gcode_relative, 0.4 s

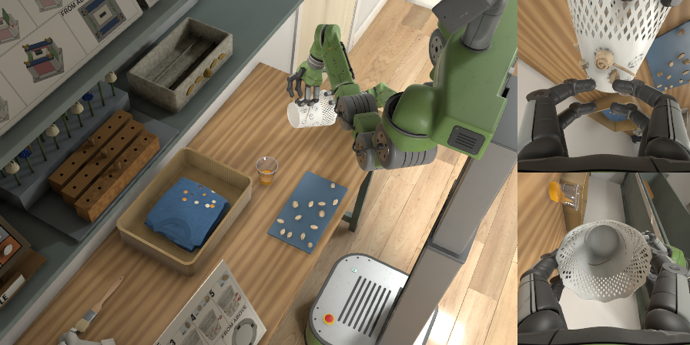R 437 -246 161, 57 81 14, -28 4 96, 112, tips 18 -65 147, 18 63 147, -18 63 147, -18 -62 147. L 505 -168 231, 19 27 -94, -84 55 -1, 20, tips 19 18 130, 18 -18 131, -18 -18 130, -18 18 130. Base. Camera -22 1138 1606, 28 -55 -78, -87 -49 3

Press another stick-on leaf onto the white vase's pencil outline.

T1 G91 G1 X0.0 Y0.0 Z0.0 A0.0 B0.0 C0.0 S97.0
T2 G91 G1 X-7.6 Y3.2 Z5.3 A0.0 B0.0 C0.0 S21.0
T2 M100 (thumb) -1.1 -0.3 0.2
